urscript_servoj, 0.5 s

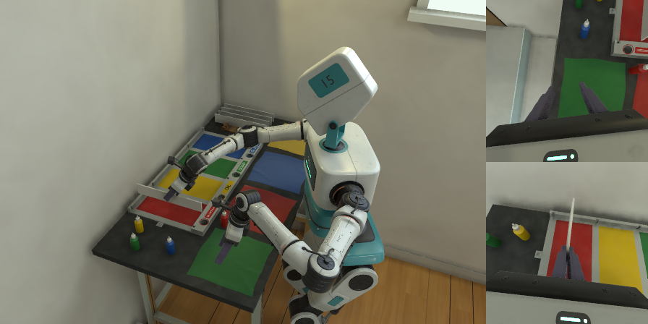R joints 81 7 -76 61 42 -88 76, 690 -100 901, 51 -24 -82, -43 -90 0, 5. L joints 100 62 -87 119 -95 84 -134, 473 254 960, 34 -6 -94, -18 -98 -1, 64. Torso joints 303. Base. Camera 454 1217 2058, -4 -80 -60, -100 5 1
servoj([1.4100, 0.1212, -1.3198, 1.0609, 0.7273, -1.5441, 1.3178]) # right
rq_move(244) # right
servoj([1.7533, 1.0897, -1.5264, 2.0716, -1.6528, 1.4740, -2.3307]) # left
rq_move(127) # left
set_torso([0.303])
set_base([0.000, 0.000, 0.0000])

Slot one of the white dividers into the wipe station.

servoj([1.4280, -0.1402, -1.3188, 0.6515, 0.6945, -1.3995, 1.2414]) # right
rq_move(255) # right
servoj([1.7532, 1.0905, -1.5259, 2.0716, -1.6519, 1.4730, -2.3317]) # left
set_base([0.000, 0.000, 0.0001])
